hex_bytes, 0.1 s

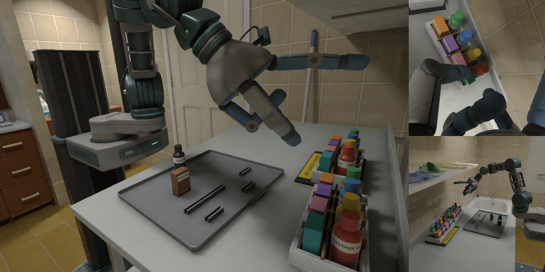R 123 99 320, 63 77 -15, -21 -1 -98, 34, tips 0 -26 157, 126 0 136, 0 27 157, 24 0 99. Base. Camera 315, -2 30 95, 100 6 0

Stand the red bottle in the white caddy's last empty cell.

7F17E17BB80980C7F9C91800800800800800800800800800800800800800800800
